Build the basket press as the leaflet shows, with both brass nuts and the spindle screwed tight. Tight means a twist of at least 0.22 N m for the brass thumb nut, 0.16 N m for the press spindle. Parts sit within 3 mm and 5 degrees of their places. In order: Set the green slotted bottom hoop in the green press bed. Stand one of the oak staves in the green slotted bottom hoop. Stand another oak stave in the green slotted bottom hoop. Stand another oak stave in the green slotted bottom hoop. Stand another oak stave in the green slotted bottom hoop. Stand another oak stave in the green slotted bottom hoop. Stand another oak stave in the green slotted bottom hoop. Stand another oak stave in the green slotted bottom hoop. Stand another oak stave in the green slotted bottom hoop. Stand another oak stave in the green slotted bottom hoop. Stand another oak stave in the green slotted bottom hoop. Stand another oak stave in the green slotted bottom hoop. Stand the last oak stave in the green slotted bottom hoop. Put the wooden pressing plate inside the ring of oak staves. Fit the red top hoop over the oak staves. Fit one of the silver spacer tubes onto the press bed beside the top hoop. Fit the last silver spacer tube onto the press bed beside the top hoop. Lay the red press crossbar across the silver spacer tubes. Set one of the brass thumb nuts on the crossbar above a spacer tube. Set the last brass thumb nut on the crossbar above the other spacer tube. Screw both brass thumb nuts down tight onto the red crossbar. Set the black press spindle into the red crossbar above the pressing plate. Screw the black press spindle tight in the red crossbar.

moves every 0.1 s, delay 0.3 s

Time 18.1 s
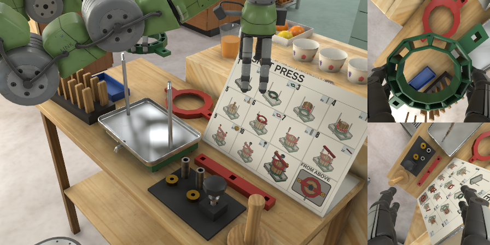C536 R535600435500600500511500599126t518426647i518574647m482574647r482426647e465563412 L467631544500600500493500400126t519581641i518419641m482420641r482580641e403585504

L518483453500501500500i502553508m502550508r502447508
L515483452i502553508m502550508r502447508
L508483451499501500500i502553508m502550508r502447508
L499483451i502553508m502550508r502447508
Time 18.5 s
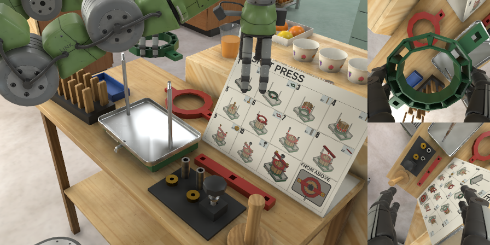C536 R535600435500600501511499599126t518426647i518574647m482574647r482426647e465563412 L476624524500600500493500400126t519581641i518419641m482420641r482580641e406581496

L489484452i502553508m502550508r502447508
L481486453499501500500i502553508m502550508r502447508
L478489459i502553508m502550508r502447508e481497484
L481492468i502553508m502550508r502447508e486501488
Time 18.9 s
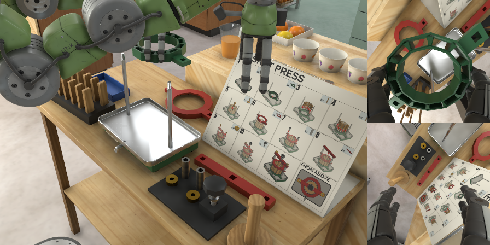C536 R535600435500600501511499599126t518426647i518574647m482574647r482426647e465563412 L480618503500600501492501400126t519581641i518419641m482420641r482580641e407576487

L488500480i502553508m502550508r502447508
L494510491i502553508m502550508r502447508
L497512498i502553508m502550508r502447508
Li502553508m502550508r502447508
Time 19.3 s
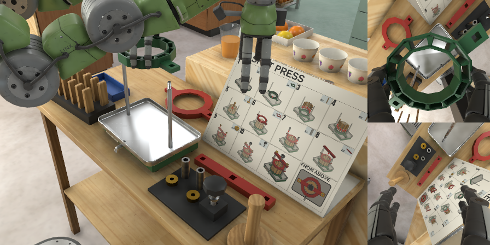C536 R535600435500600501511499599126t518426647i518574647m482574647r482426647e465563412 L473613485501600500491500400126t519581641i518419641m482420641r482580641e399575480

Li502553508m502550508r502447508
L498498500i502553508m502550508r502447508
Li502553508m502550508r502447508
Li502553508m502550508r502447508
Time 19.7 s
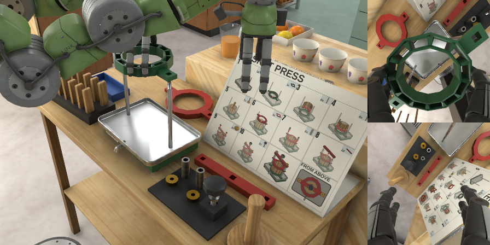C536 R535600435500600501511499599126t518426647i518574647m482574647r482426647e465563412 L472617483500600500491500400126t519581641i518419641m482420641r482580641e397577479

Li502553508m502550508r502447508
Li502553508m502550508r502447508
L498498500500500499500i502553508m502550508r502447508
L498498500t498465509i502553508m502550508r502447508
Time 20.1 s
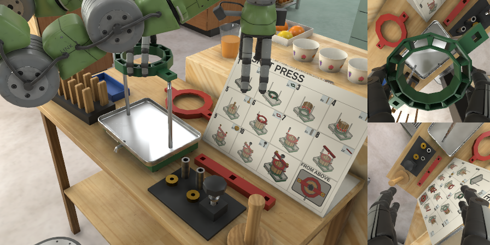C536 R535600435500600501511499599126t518426647i518574647m482574647r482426647e465563412 L471617483500600500491500400126t519581641i518419641m482420641r482580641e397577479

L498499500i502553508m502549508r502447508
L498504500t498465508i502553508m502549508r502447508
L499509501i502553508m502549508r502447508
L499511501501500500500i502553508m502549508r502447508
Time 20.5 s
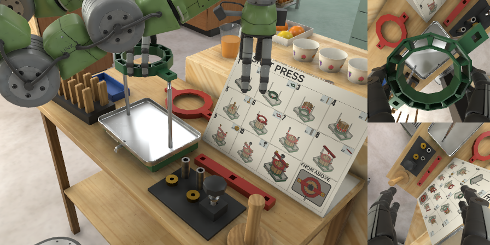C536 R535600435500600501511499599126t518426647i518574647m482574647r482426647e465563412 L471617483500600500491500400126t519581641i518419641m482420641r482580641e397577479

L499511500i502553508m502549508r502447508
L498512500i502553508m502549508r502447508
L498514500i502553508m502549508r502447508
L498521500500500499500i502553508m502549508r502447508
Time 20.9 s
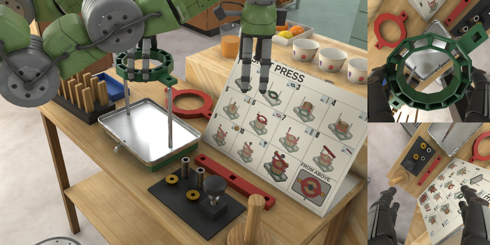C536 R535600435500600501511499599126t518426647i518574647m482574647r482426647e465563412 L472622483500600500491500400126t519581641i518419641m482420641r482580641e397580479

L498530500i502553508m502549508r502447508
L498535500i502553508m502549508r502447508
L499537501i502553508m502549508r502447508
L499538500i502553508m502549508r502447508
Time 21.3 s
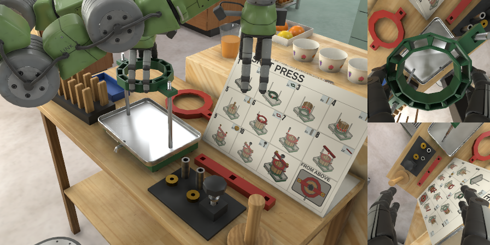C536 R535600435500600501511499599126t518426647i518574647m482574647r482426647e465563412 L472631483500600500491500400126t519581641i518419641m482420641r482580641e396585479

L499538500i502553508m502549508r502447508
L499537500i502553508m502549508r502447508
L498537500i502553508m502549508r502447508
L498536500i502553508m502549508r502447508
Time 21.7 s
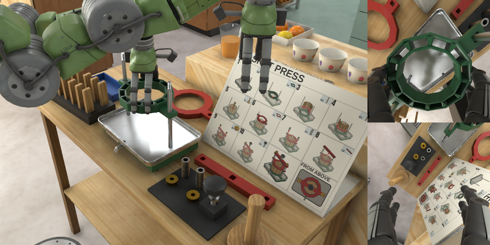C536 R535600435500600501511499599126t518426647i518574647m482574647r482426647e465563412 L472648483500600500491500400126t519581641i518419641m482420641r482580641e395593479

L499533500i502553508m502549508r502447508
L500524500i502553508m502549508r502447508
L499517500i502553508m502549508r502447508
L499513500i502553508m502549508r502447508
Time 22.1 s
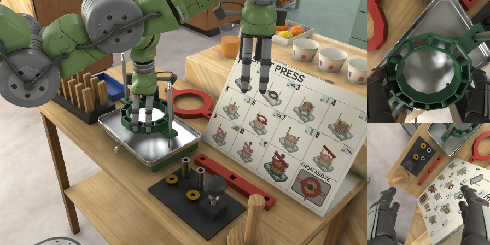C536 R535600435500600501511499599126t518426647i518574647m482574647r482426647e465563412 L472664483500600500491500400126t519581641i518419641m482420641r482580641e394600479

L499510501i502553508m502549508r502447508
L498505501i502553508m502549508r502447508
Li502553508m502549508r502447508
Li502553508m502549508r502447508
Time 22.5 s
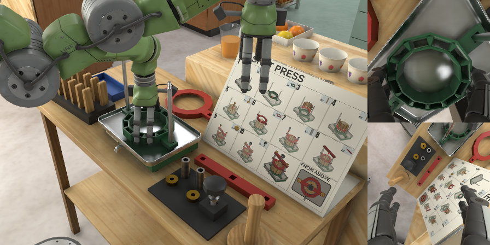C536 R535600435500600501511499599126t518426647i518574647m482574647r482426647e465563412 L472673483500600500491501400126t519581641i518419641m482420641r482580641e394603479

L499499500i502553508m502549508r502447508
L499500500t498475507i502537509m502534508r502463509
Lt499493503i500511504m500510504r500490504
Lt500501500i500499500m500499500r500501500
Lt500501500i500499500m500499500r500501500
Lt500501499i500499499m500499499r500501499
Lt500501498i500499499m500499499r500500499
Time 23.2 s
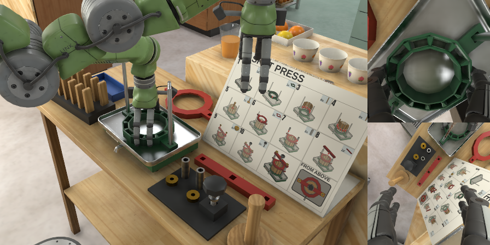C536 R535600435500600501511499599126t518426647i518574647m482574647r482426647e465563412 L472674483501600500491500400126t518583640i518417640m482417640r482583640e394603479

Lt500507494i500493496m500493496r500506496
Lt500509494i500489494m500489494r500510494
Lt500506497i500491495r500510495
Li500497498m500497498r500504498
Lt500499502i500502501m500501501r500499501
Lt500499501i500503502m500503502r500497502
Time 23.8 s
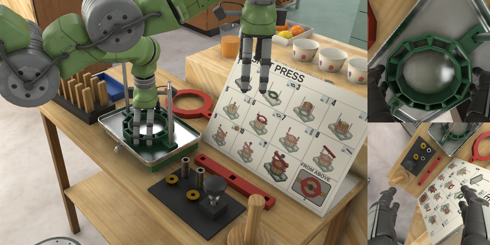C536 R535600435500600501511499599126t518426647i518574647m482574647r482426647e465563412 L472674483501600500491500400126t518591634i518408635m482408635r482591635e394603479

hold
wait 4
L498491501
L498483501
L499481500
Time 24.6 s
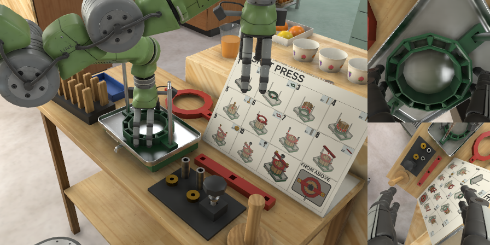C536 R535600435500600501511499599126t518426647i518574647m482574647r482426647e465563412 L472674483501600500491500400126t518591635i518409636m482409636r482592635e394603479

L499484500
L499490500
hold
hold
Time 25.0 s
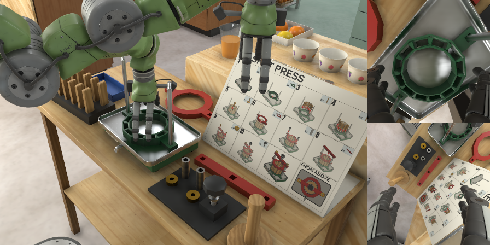C536 R535600435500600501511499599126t518426647i518574647m482574647r482426647e465563412 L472668483501600500491501400126t518591635i518409636m482409636r482592635e394602479

hold
L498487500t500495504i500506505m500506505r500493505
L498474500t500490507i500512508m500512508r500488508
L499460500t500489508i500514509m500514509r500487509
L498451500t500489507i500514507m500514507r500488507
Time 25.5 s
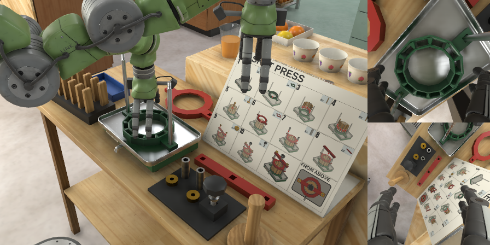C536 R535600435500600501511499599126t518426647i518574647m482574647r482426647e465563412 L472666483501600500491500400126t518591635i518409636m482409636r482592635e394601479

L499445501t500491505i500513504m500513504r500488504
L499445501t500492503i500511502m500512502r500487502
L499445501t500493501i500510501m500511500r500490501
L498446502500501501500t500494500i500512500m500511500r500489500e510474502
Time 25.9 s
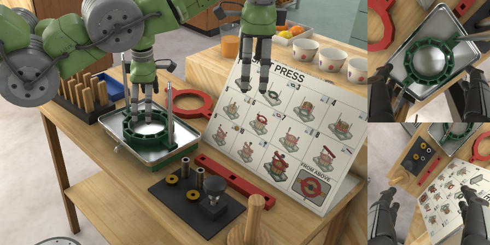C536 R535600435500600501511499599126t518426647i518574647m482574647r482426647e465563412 L472650483502600500491501400126t518579644i518423645m482423645r482578644e393595479

Re501501501 L498449511500505501500t500494500i500512500m500511500r500488500e511477505
L498457521500509501500t500491500i500511500m500512500r500488500
L497472534500513501500t500490500i500512500m500512500r500488500
L496487544500517501500t500490500i500512500m500511500r500488500
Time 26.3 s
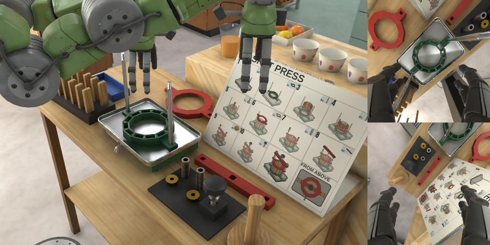C536 R535600435500600501511499599126t518426647i518574647m482574647r482426647e465563412 L471627483502600501490501401115t518569647i518438647m482439647r482563647e395584479

L495499549500520500500t500491500i500512500m500512500r500488500
L491507550500521500500t500491500i500512500m500512500r500488500
L481511546501522500500t500491500i500512500m500512500r500488500
L470511540501523500500t500490500i500512500m500512500r500488500
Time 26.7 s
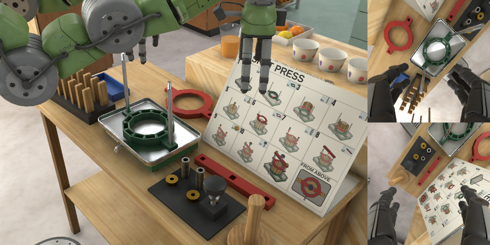C536 R535600435500600501511499599126t518426647i518574647m482574647r482426647e465563412 L471615497501600500472500404088t518557647i518453647m482453647r482548647e398577484

L458511530501522500500t500490500i500512500m500511500r500488500
L452511522500519500500t500490500i500505500m500505500r500495500
L454515515500516501500t500488500i500505500m500504500r500495500
L462521511500513501500t500488500
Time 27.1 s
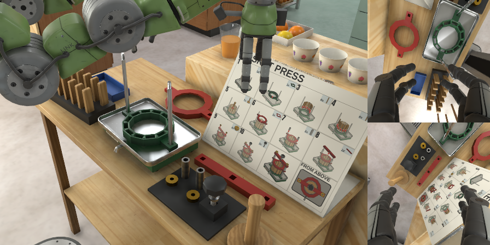C536 R535600435500600501511499599126t518426647i518574647m482574647r482426647e465563412 L464619516501600500442500419062t518545647i518467647m482467647r482534647e395582491

L477524506500508501500t500496499i500507499m500507499r500493499
L490522502t500487496i500521493m500521493r500479493
L497514501501501501500t500497499i500502499m500503499r500497499
Lt500499501i500493502m500494502r500506502
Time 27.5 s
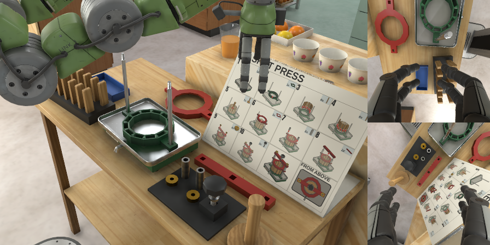C536 R534600435500600501511499599126t518426647i518574647m482574647r482426647e465563412 L446625524501600500424501436040t518530647i518474647m482474647r482526647e382590490

L499499499500500500500
Lt500501501
Li500498500
B499499501
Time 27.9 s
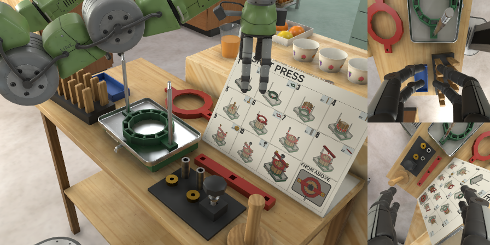C536 R535600435500600501511499599126t518426647i518574647m482574647r482426647e465563412 L444632525500600500421500438027t518524646i518481645m482481645r482519645e380595489

B493493507
B483483518
B473472530
B466465536
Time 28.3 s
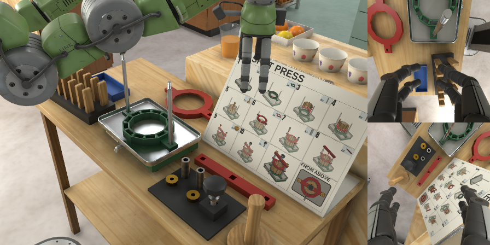C536 R535600435500600501511499599126t518426647i518574647m482574647r482426647e465563412 L443632525500600500422500438034t518525647i518475647m482476647r482524647e380595489

B466465535
B472471529
B482482519
hold
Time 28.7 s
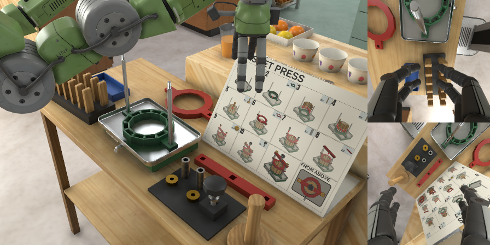C536 R531600434500600500503500600126t518426647i518574647m482574647r482426647e463563404 L433632517501600499427500432034t518525647i518475647m482476647r482524647e372595475

hold
hold
hold
hold
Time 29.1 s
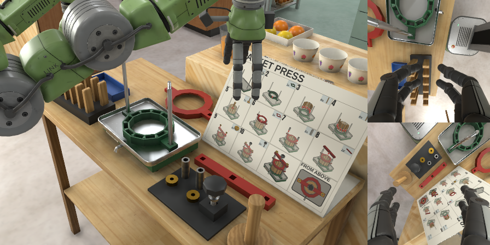C536 R528600429500600501497499600126t518426647i518574647m482574647r482426647e462563399 L425631506501600501431501428034t518525647i518475647m482476647r482524647e367595463

hold
hold
hold
hold
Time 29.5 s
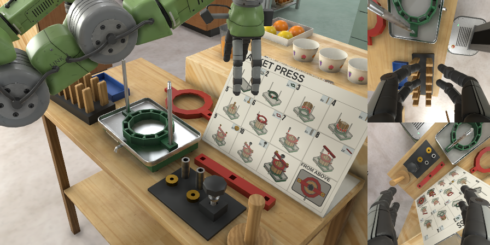C536 R528600433500600500497500600126t518426647i518574647m482574647r482426647e462563399 L425632509500600499431500428034t518525647i518475647m482476647r482524647e367595464

hold
R498499500 L498511501
L498523499e498511498
L499533499e497512498
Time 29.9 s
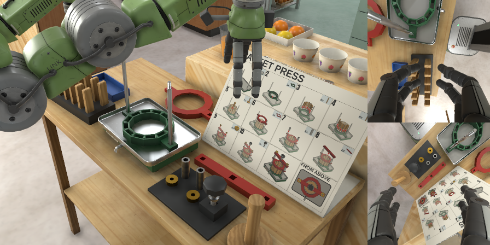C536 R528600431500600501497499600126t518426647i518574647m482574647r482426647e463563399 L425631508500600500431500428034t518525647i518475647m482476647r482524647e367595464

L500538500500500500500
L501535501
L501525501
L499513500
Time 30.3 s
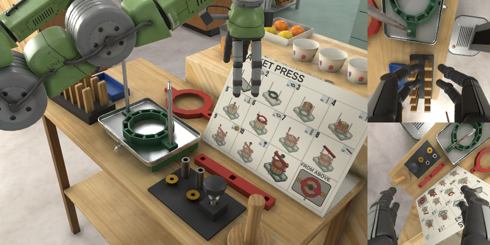C536 R528600431500600501497499600126t518426647i518574647m482574647r482426647e462563399 L425640508500600500431500428034t518525647i518475647m482476647r482524647e366598463

L498504499
hold
hold
hold
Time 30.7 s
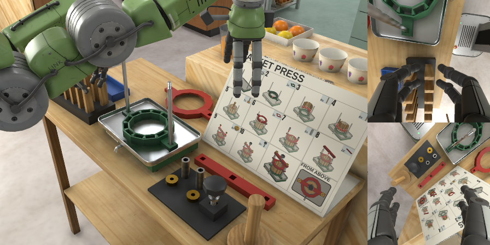C536 R528600431500600501497499600126t518426647i518574647m482574647r482426647e462563399 L426652509500600499431499428034t518525647i518475647m482476647r482524647e366604463

hold
hold
hold
hold
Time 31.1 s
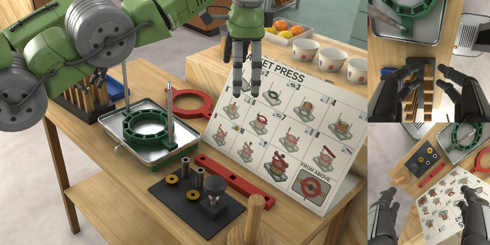C536 R528600431500600501497499600126t518426647i518574647m482574647r482426647e462563399 L426652509500600500431500428034t518525647i518475647m482476647r482524647e365604462

L499500499
hold
hold
hold
L499504499
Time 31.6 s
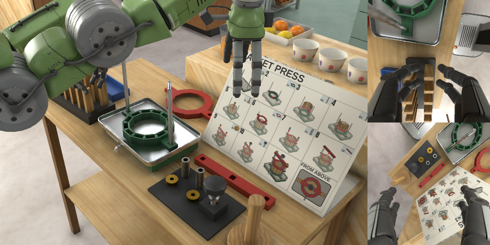C536 R528600431500600501497499600126t518426647i518574647m482574647r482426647e462563399 L426652509500600500431500428034t518525647i518475647m482476647r482524647e365604462

L499509499
L499511499500499500500
L498511499
hold
L499502500
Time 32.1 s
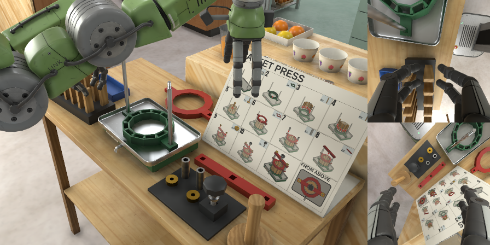C536 R528600431500600501497499600126t518426647i518574647m482574647r482426647e462563399 L426654508500600499431500428034t518525647i518475647m482476647r482524647e365605462

L499500500
hold
Lt500509500i500490500m500509500r500492500
Lm500510501r500491501
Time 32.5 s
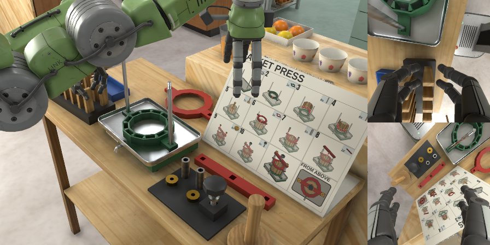C536 R528600431500600501497499600126t518426647i518574647m482574647r482426647e462563399 L426657508500600499431500427034t518525647i518475647m482476647r482524647e365606462

Lm500510501r500490501
Li500497500m500511499r500490500
Lm500513498r500488499
Lm500514497r500487498
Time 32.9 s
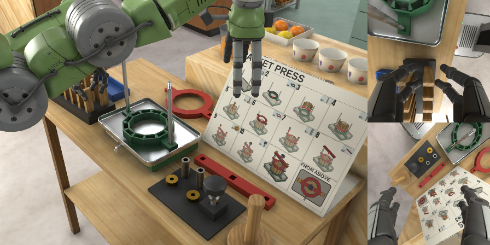C536 R528600431500600501497499600126t518426647i518574647m482574647r482426647e462563399 L426657508500600500432500427048t518532647i518468647m482481648r482520647e365606462

Lm500513497r500486497
hold
hold
hold
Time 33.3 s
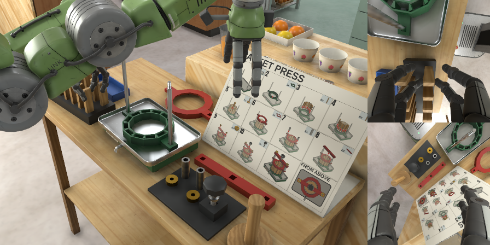C536 R528600431500600501497499600126t518426647i518574647m482574647r482426647e462563399 L426657508500600500432500427052t518534647i518466647m482482650r482519651e365606462

L499490500
L499478500
L499464500
L499456499
L500460497
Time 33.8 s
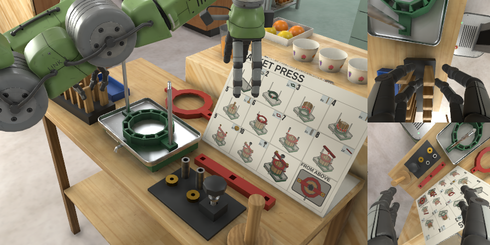C536 R528600431500600501497499600126t518426647i518574647m482574647r482426647e462563399 L426654508500600500432500427052t518534647i518466647m482482650r482519651e365605462

L502471492500501501500
L508485480
L513494466500502500500
L516499457499503500500
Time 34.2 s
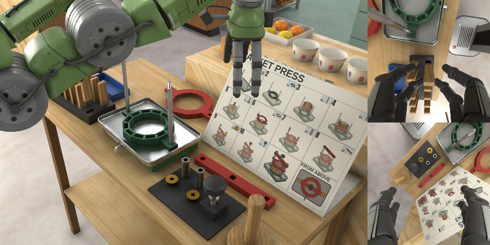C536 R528600431500600501497499600126t518426647i518574647m482574647r482426647e462563399 L426638508500600500431500427053t518534647i518466647m482483650r482518651e366597463

L518499454499503500500
L522499456499503500500
L527499463499503500500
L534499481500503499500
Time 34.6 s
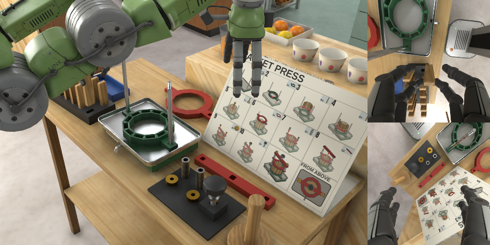C536 R528600431500600501497499600126t518426647i518574647m482574647r482426647e462563399 L432636493500600500429500430053t518534647i518466647m482483650r482518651e366594459

L539499498500503499500
L540499514499503499500
L539499525499502499500
L535501528500502499500
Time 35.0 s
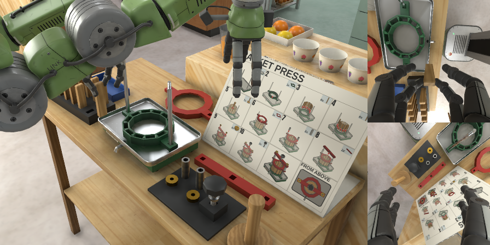C536 R528600431500600501497499600126t518426647i518574647m482574647r482426647e462563399 L445636480499600500426500433053t518534647i518466647m482483650r482518651e372592457

L528503524
L517508516500501498500
L507512508
L501509503
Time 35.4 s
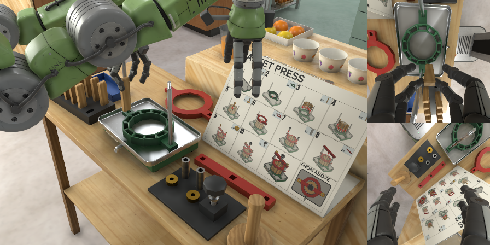C536 R528600431500600501497499600126t518426647i518574647m482574647r482426647e462563399 L461637489498600499424498435053t518534647i518466647m482483650r482518651e389588463

hold
hold
hold
hold
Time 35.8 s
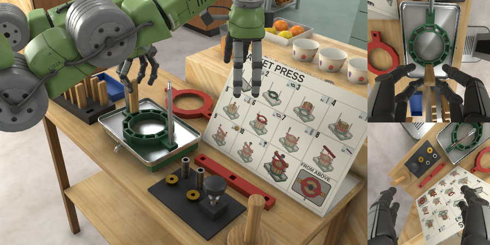C536 R528600431500600501497499600126t518426647i518574647m482574647r482426647e462563399 L465640492499600499423499436053t518534647i518466647m482483650r482517651e393589466

hold
L499504501
L499509501501501499500
L499512500
L498513500
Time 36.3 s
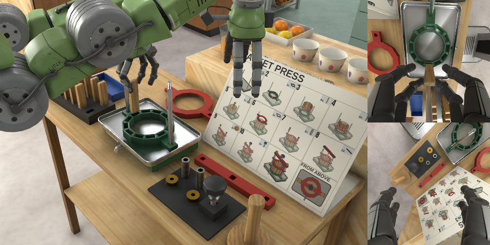C536 R528600431500600501497499600126t518426647i518574647m482574647r482426647e462563399 L465640492500600499423499436053t518534647i518466647m482483650r482517651e393589466

L498514500
L499513500
L499507500
L499501500
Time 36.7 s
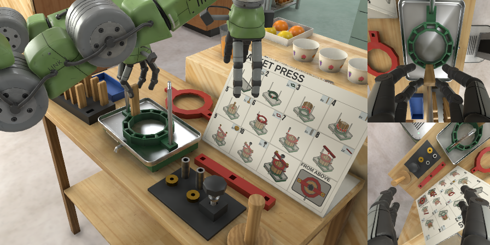C536 R528600431500600501497499600126t518426647i518574647m482574647r482426647e462563399 L465645493500600500423500436053t518534647i518466647m482483650r482517651e393592466

hold
hold
Lm500491500r500506500
Lm500488500r500509500
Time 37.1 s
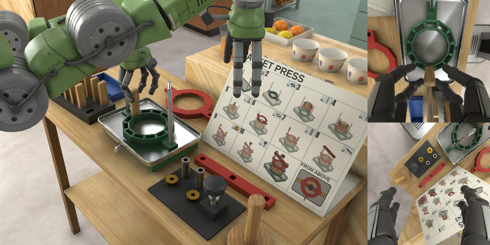C536 R528600431500600501497499600126t518426647i518574647m482574647r482426647e462563399 L465649493500600500423500436053t518534647i518466647m482484650r482517651e392593466

Lr500511500
Lm500495500r500504500
Lm500501498r500499498
Lm500503497r500498497
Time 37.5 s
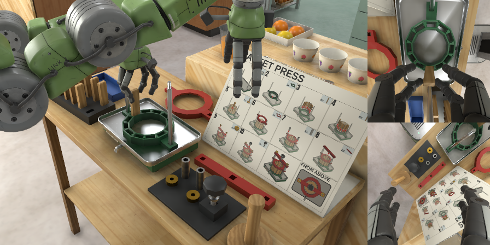C536 R528600431500600501497499600126t518426647i518574647m482574647r482426647e462563399 L465649493500600500423500436053t518534647i518466647m482478650r482521650e392593466

hold
Lr500500498
hold
hold
Re501499501 L498488499e501500501
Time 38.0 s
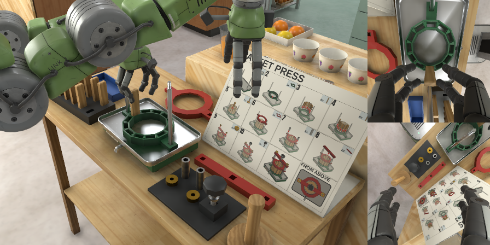C536 R528600431500600501497499600126t518426647i518574647m482574647r482426647e462563399 L465649493501600500423500436053t518534647i518466647m482476647r482524648e392593466

L495476497500499500500
L487472491500496500500
L477475484500493500500
L467485476500490500500
L460495472500486501500
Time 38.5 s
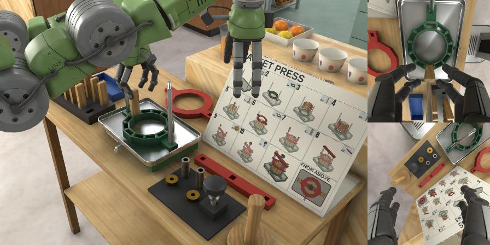C536 R528600431500600501497499600126t518426647i518574647m482574647r482426647e462563399 L465644492501600500423501436053t518534647i518466647m482476647r482524647e392593465

L457501474499482501500
L459502482499478501500
L467503500499472501500
L476504517499467502500
